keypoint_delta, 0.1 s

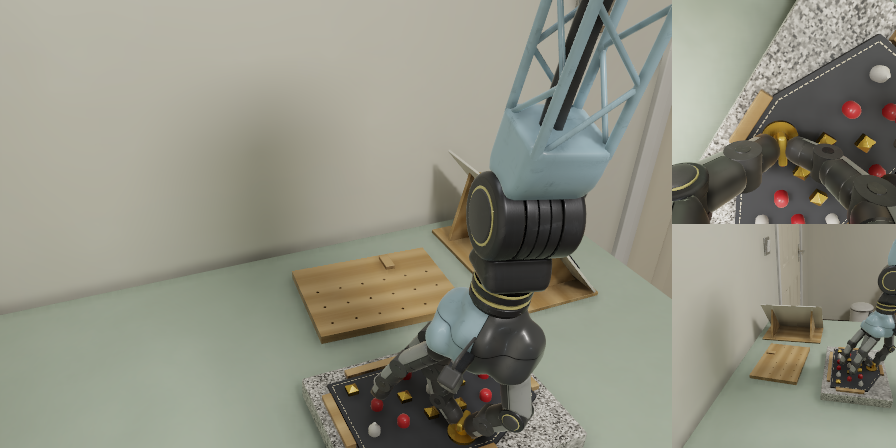R 146 568 520, -8 99 7, -78 -11 61, 3, tips 0 -15 175, 30 95 176, 0 11 178, -30 95 176. Camera 640, 0 52 86, 100 0 0

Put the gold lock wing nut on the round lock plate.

R495500493498500506519501512t500506498i500500500m500488495r500500500
